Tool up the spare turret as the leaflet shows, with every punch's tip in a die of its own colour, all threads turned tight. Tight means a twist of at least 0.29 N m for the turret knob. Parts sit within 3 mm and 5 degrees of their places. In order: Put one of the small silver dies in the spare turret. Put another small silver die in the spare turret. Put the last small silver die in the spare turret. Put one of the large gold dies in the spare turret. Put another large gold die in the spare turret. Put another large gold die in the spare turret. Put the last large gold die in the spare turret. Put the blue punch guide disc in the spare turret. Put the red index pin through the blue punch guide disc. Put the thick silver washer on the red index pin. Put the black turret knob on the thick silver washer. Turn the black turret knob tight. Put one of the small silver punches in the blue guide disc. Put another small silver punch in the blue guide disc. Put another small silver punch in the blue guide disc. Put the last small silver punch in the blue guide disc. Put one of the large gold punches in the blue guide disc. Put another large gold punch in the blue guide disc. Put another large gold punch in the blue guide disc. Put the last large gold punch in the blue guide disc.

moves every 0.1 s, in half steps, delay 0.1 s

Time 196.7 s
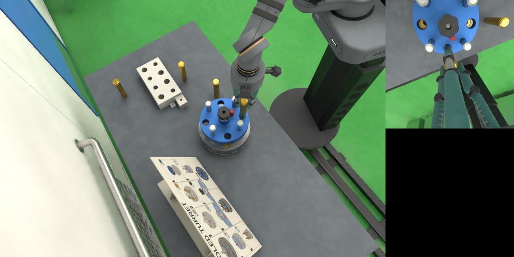C564 R522718377500600501424500565030e552613417

R500534500
R500534502
R502530502
R502526500
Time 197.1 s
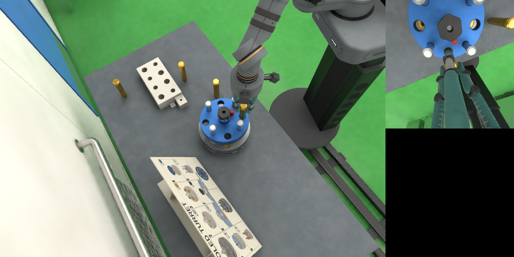C564 R522727377500600501424499565030e550616414

R502522500
R500518500
R502514502
R500506500
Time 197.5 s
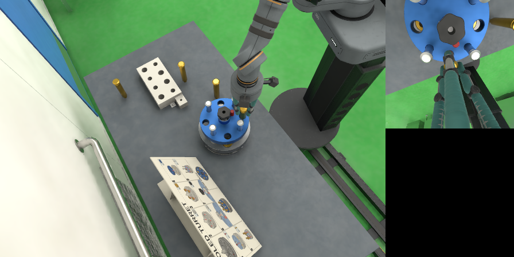C564 R522732377500600501424499565030e548619412

hold
hold
R502502500500500500510
R502502500500500500508
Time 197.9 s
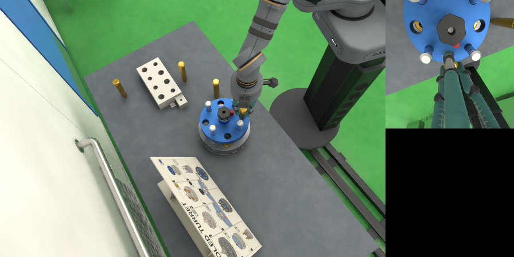C564 R522733377500600501424499565030e548620412

hold
hold
R500488502
R500468502
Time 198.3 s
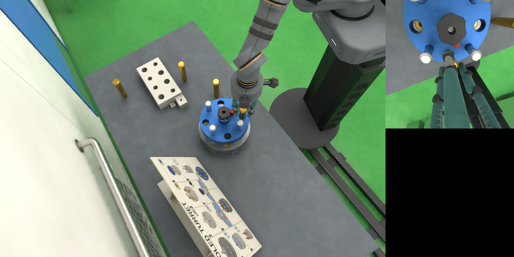C564 R523733377500600501424499565038e548620412

R496456506500504500500
R491454515500512500500
R482464531500520500514
R471480550500528500500
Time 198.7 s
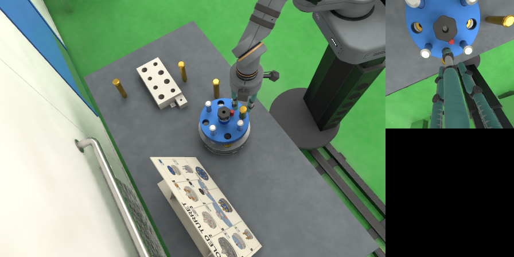C564 R521724379500600500428500569038e550615416

R464494564500532500500
R461502568500534498500
R464504564500532500500
R466508562500530500500
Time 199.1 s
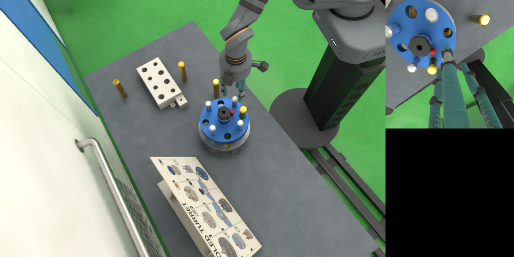C564 R513723393500600500447500585052e547613424

R466510560500530500500
R464512562500532500500
R464518562500532500500
R466522562500532500500
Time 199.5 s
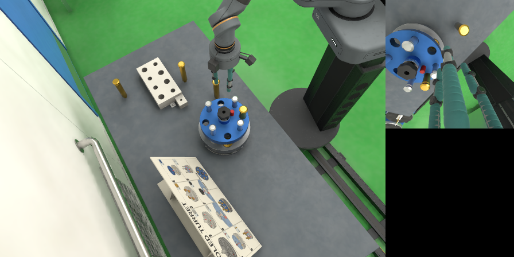C564 R506725406500600500468500595052e542614432

R468530556500532500500
R471540550502532502500e472526526
R477546539502528502500e475528518
R486544523500524500500
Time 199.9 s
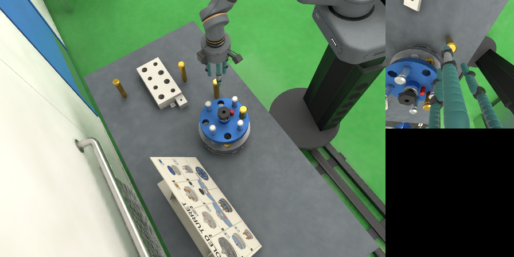C564 R499733417500600500491500600052e536617439

R495532510500516500500
R498514502
hold
hold
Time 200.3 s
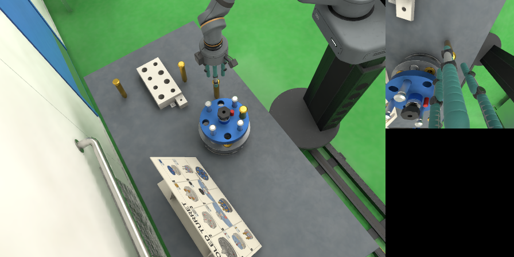C564 R498738419500600500501500600052e532622439

hold
R500512502
R500526504
R500536504
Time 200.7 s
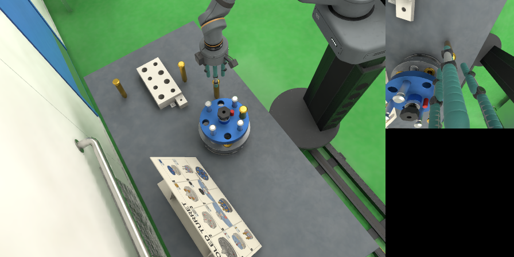C564 R498740420500600500500500600052e532622439

R498540502500500500491
R500536500
R500528498
R500514498498500502500
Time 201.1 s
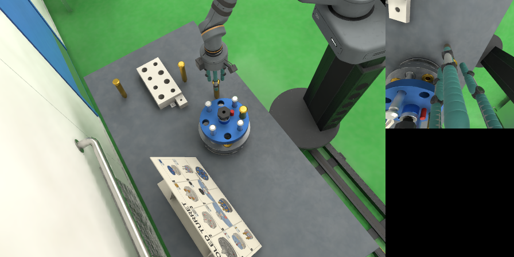C564 R498748420501600500500500600044e529627438

R500504500
hold
R500500500500500500479
hold
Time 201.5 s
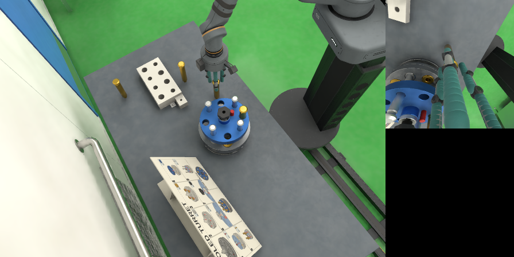C564 R498749420500600499501501600043e528628438

hold
hold
hold
hold
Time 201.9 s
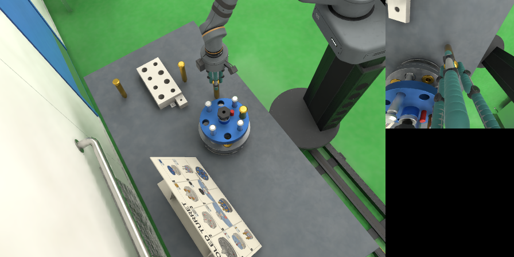C564 R498749420500600500501500600031e528628438

hold
hold
R500474500
R500444500
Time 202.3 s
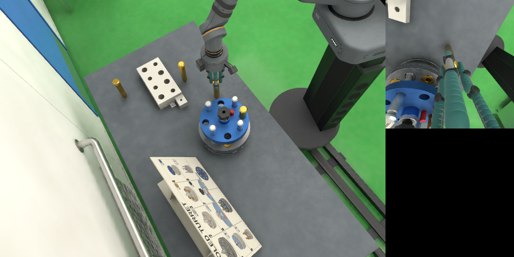C564 R498749420500600500501500600030e528628438

R498416496
R499398492
R495390484
R494390476
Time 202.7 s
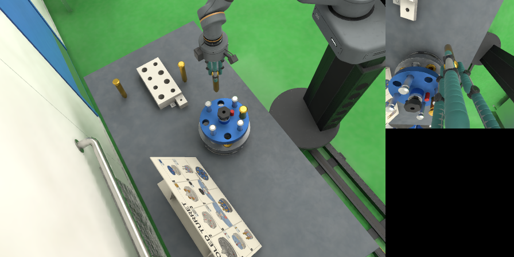C564 R498733419500600500500500600030e534619440

R490394465
R489398455
R486406443
R483418429
